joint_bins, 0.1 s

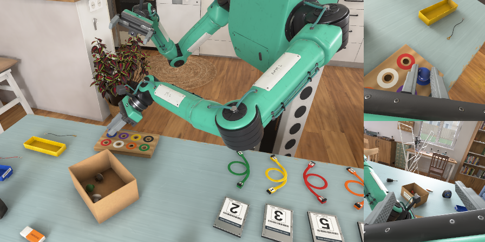R joints 31 29 -16 124 -106 54 -38, 573 -91 332, 49 87 -7, 81 -42 40, 110. L joints 66 21 -90 95 17 -72 -94, 697 21 40, 77 -3 -64, -2 -100 3, 23. Torso joints 615. Camera 736 787 589, -30 -76 -58, -93 38 -1

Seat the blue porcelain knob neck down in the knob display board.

128 128 128 128 128 128 128 255 128 128 128 128 128 128 128 32 128
